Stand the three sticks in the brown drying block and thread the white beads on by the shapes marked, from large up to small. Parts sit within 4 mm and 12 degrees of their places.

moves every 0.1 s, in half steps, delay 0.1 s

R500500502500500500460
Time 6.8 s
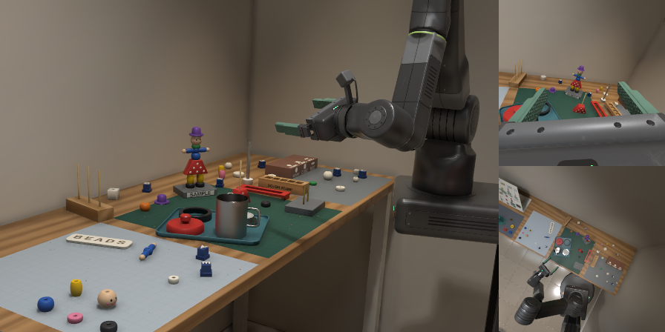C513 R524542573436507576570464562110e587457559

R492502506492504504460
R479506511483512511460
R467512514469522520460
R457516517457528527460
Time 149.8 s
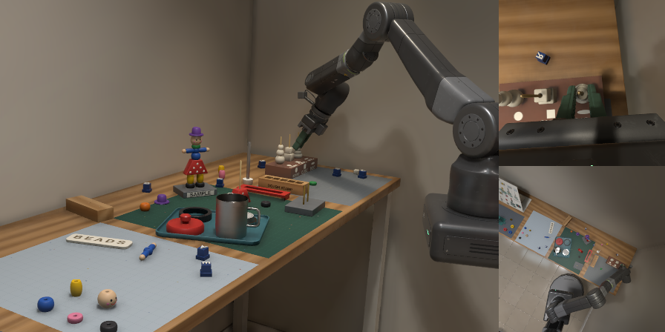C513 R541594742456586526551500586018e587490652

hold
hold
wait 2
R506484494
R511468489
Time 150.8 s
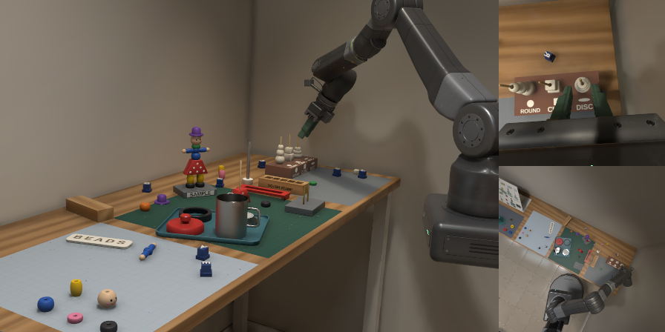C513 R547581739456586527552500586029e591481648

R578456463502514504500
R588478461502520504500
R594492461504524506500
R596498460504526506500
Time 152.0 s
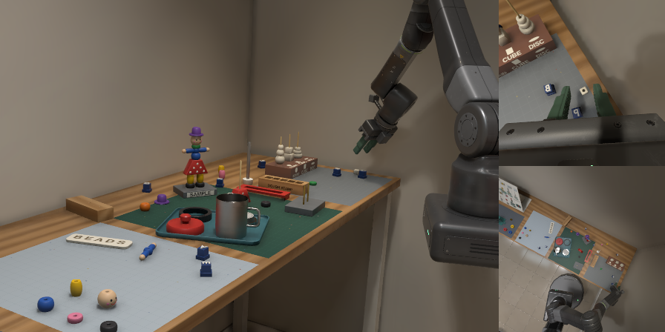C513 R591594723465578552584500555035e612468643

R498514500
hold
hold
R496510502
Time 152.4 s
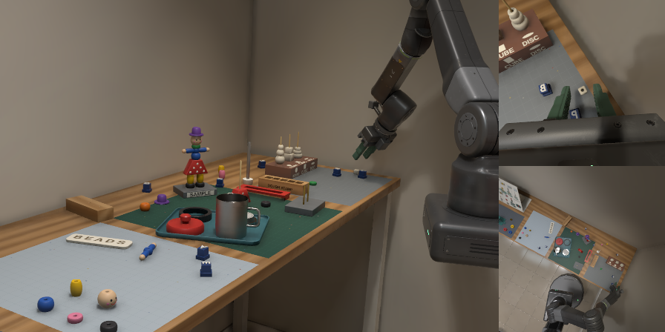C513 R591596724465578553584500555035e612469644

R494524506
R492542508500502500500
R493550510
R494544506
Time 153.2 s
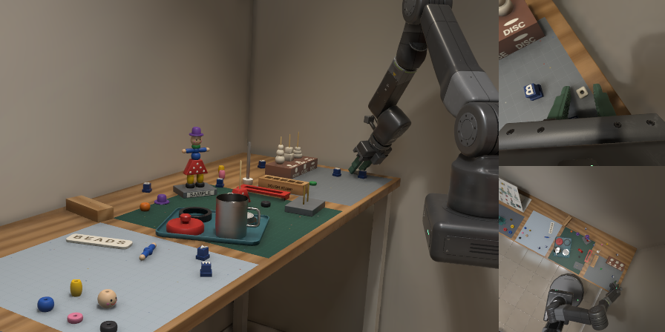C513 R589608726466578553584500554035e611478652

hold
hold
R500498498500500500497
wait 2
R502498498500500500497
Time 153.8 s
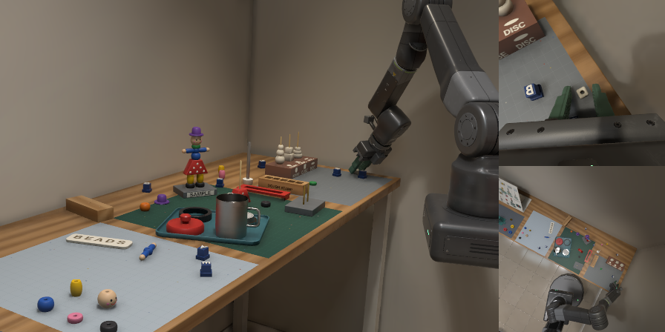C513 R589608726466578553584500554032e611478652

hold
R500500498500500500497
R500500498
R500498498502500500497
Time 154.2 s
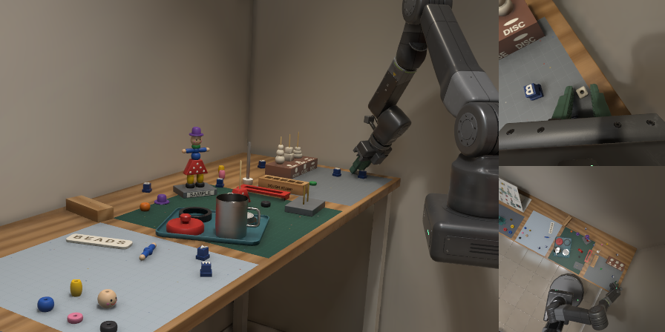C513 R589608726466578553584500554026e611478652

hold
R500498498500500500497
hold
R500500498500500500497
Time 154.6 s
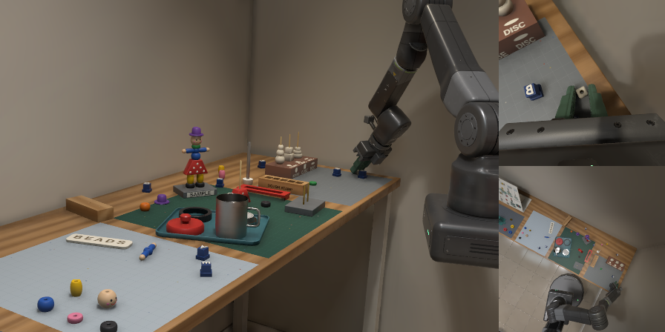C513 R589608726466578553584500554020e611478652

hold
R502498498500500500497
hold
R500498498500500500497
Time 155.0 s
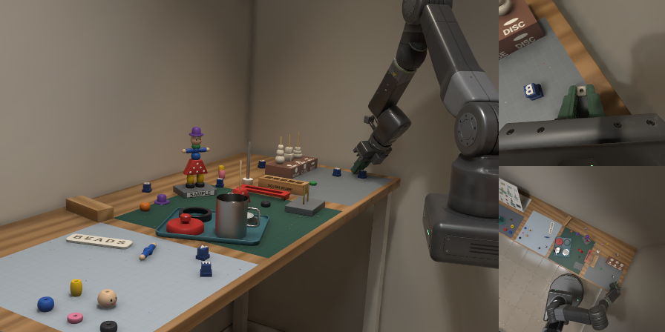C513 R589608726466578553584500554015e611478652

hold
hold
R500498498500500500497
hold
hold
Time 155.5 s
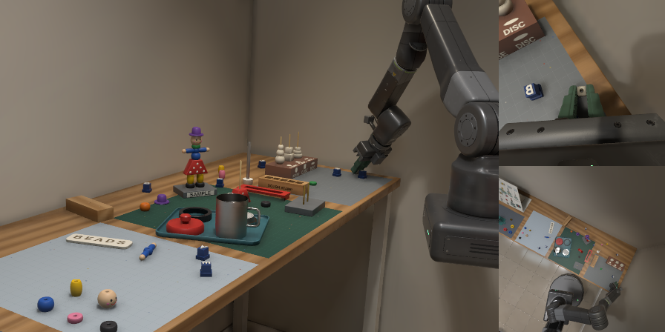C513 R589608726466578553584500554014e611478652

R500484498
R500464498
R496434498502498500500
R490412499500494500500
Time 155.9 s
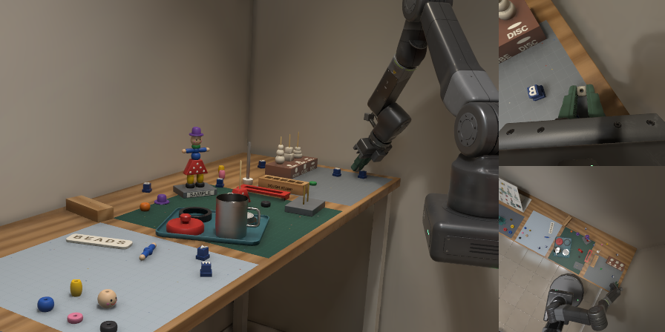C513 R589603726466578553584500554014e611473648

R478400497500490500500
R462402498500486500500
R440414497500480500500
R424428498500476500500
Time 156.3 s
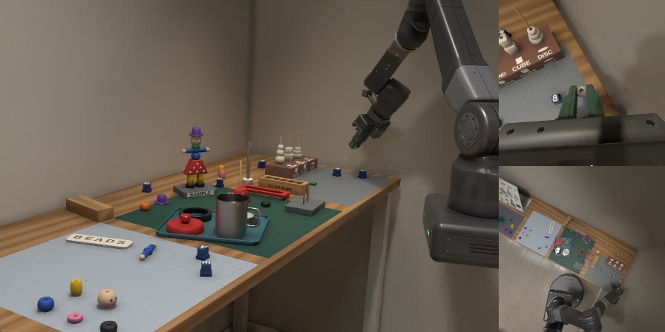C513 R582582726461578550579500561014e609463637

R408448499500474500500
R398466498502474500500
R392484496500472500500
R392494496500474500500
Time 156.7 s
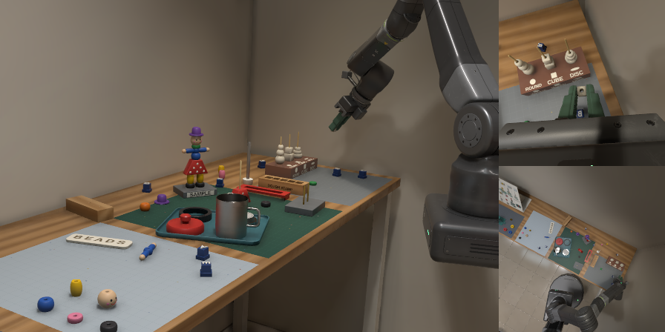C513 R565573726454578543568500574014e604462634

R400502498500476502500
R412508497502480502500
R438508498500488500500
R464504498500494500500
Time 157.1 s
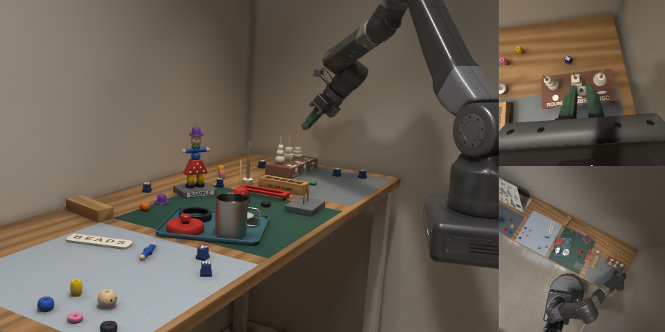C513 R541574726447578533553500585014e593469637

R486500499
R496498498
hold
hold
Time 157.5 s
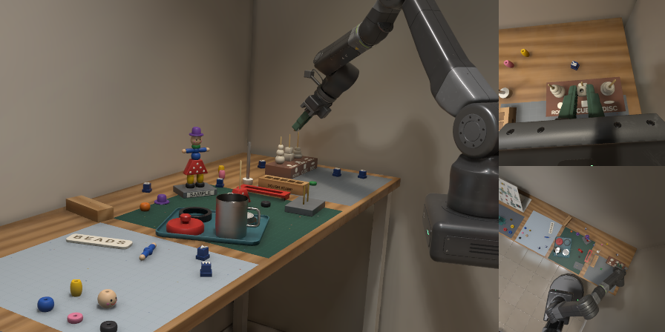C513 R538575726446578532551500586014e592470637

hold
hold
R504498498
hold
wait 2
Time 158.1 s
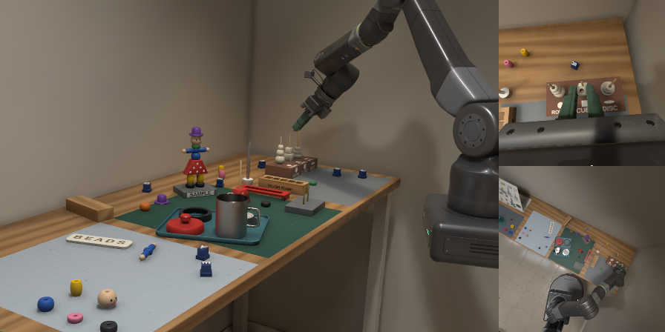C513 R538575726446578532551500586014e592470637

R492500504
R483502511
R481504511
R482504509
R490506505
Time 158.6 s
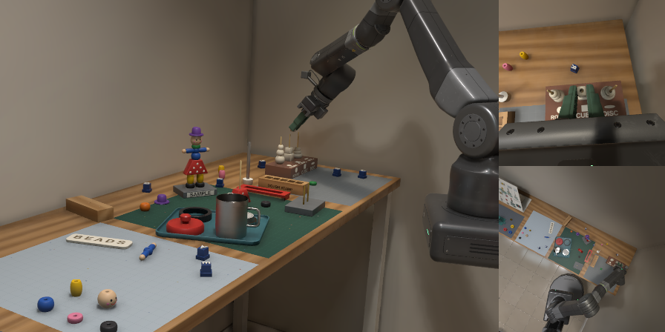C513 R535576728446578532551500586014e590472638

R498508500
R502510498
R502514498
R502516498
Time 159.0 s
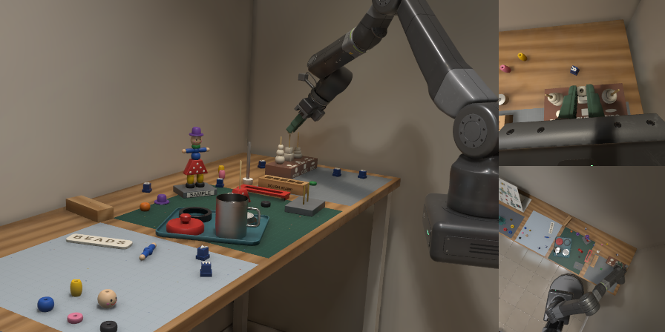C513 R534578729446578532551500586014e589473640

R502520498
R502528498
R502536498
R502530498
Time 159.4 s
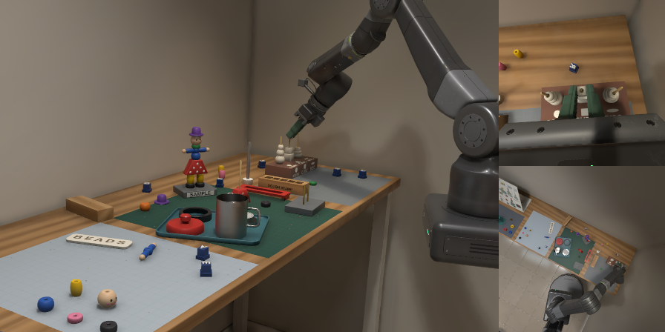C513 R534584729446578532551500586014e588477642

R502518498
R502508498
hold
hold
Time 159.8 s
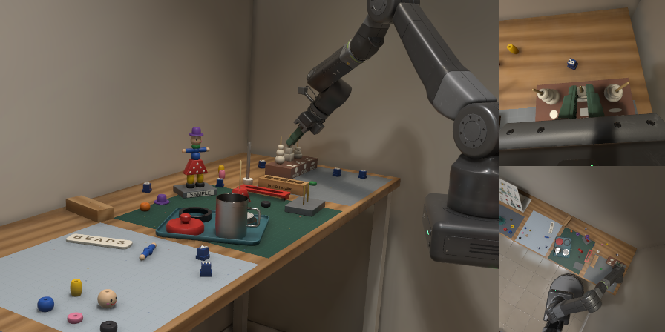C513 R534588729446578532551500586014e587479644

hold
R502496498500502500510
hold
hold
hold
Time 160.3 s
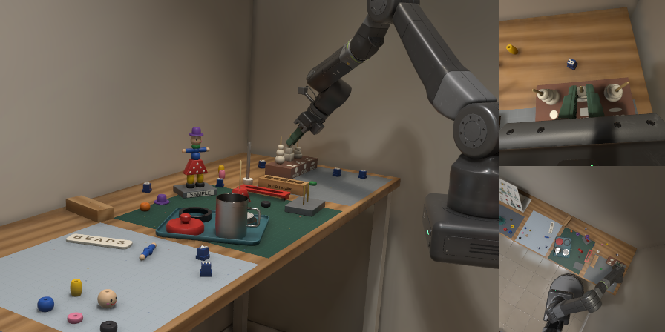C513 R534588729446578533552500585024e587478643

hold
hold
hold
R500498498
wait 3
R506486496
R514472491
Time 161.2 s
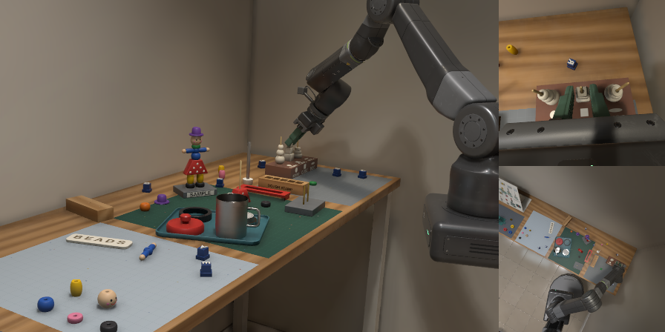C513 R534588729447578533552500585024e587479643

R525452485500498502500
R535436478
R546432469500498500500
R556436463500498498540
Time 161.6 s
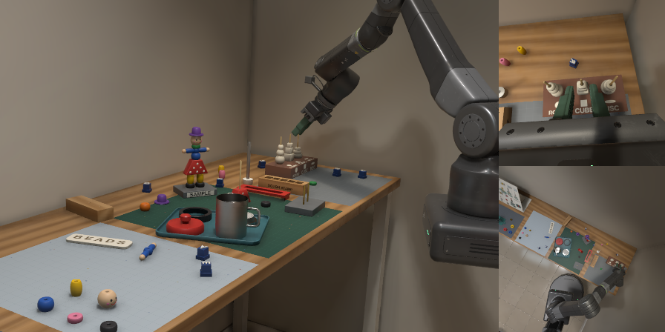C513 R540577725446577532551500586024e592472639

R558448463500500500540
R552462467500502500540
R539476476500502500540
R523484485500500500540
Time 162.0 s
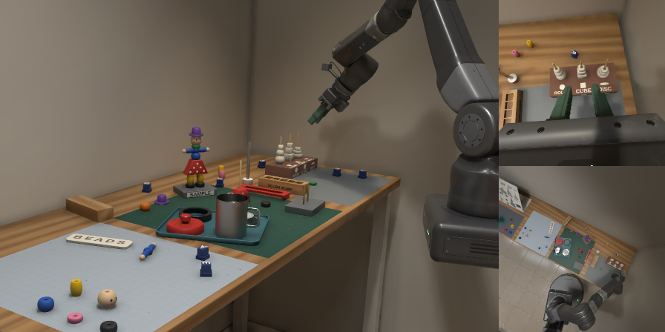C513 R551567718446577533552500586041e600461631

R512492491500500500528
hold
hold
hold
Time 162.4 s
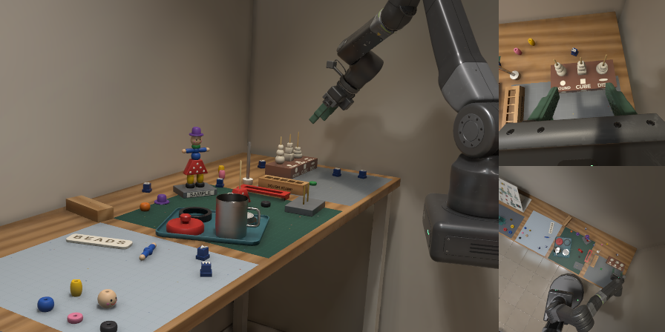C513 R553566717446577533552500585079e602459628

hold
hold
hold
hold
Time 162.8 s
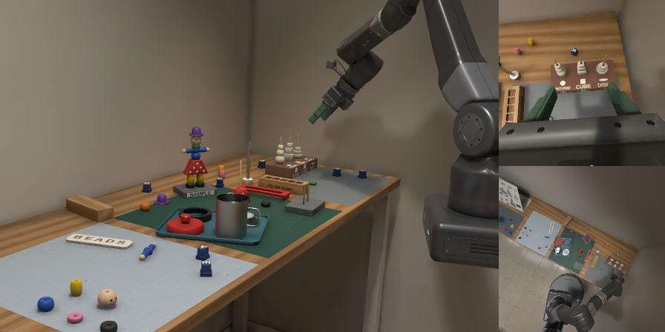C513 R553566717446577533552500585080e602459629

hold
hold
hold
hold
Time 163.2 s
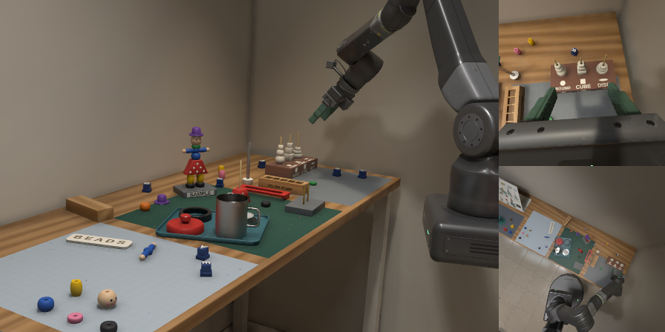C513 R553566717446577533552500585080e602459629

done
